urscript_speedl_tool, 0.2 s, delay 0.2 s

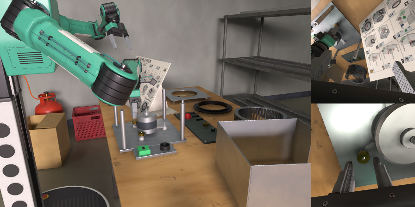R -106 368 1004, 0 100 0, 23 0 -97, 36. L -171 96 1266, 33 88 -35, 52 14 84, 110. Base. Camera 439, -1 30 95, 100 3 0

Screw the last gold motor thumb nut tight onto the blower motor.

speedl(in_tool([0.142, 0.041, -0.102, 0.00, 0.00, 0.00]), a=5) # right
rq_move(172) # right
speedl(in_tool([0.000, 0.000, 0.000, 0.00, 0.00, 0.00]), a=5) # left
rq_move(0) # left
set_base([0.000, 0.000, 0.00])
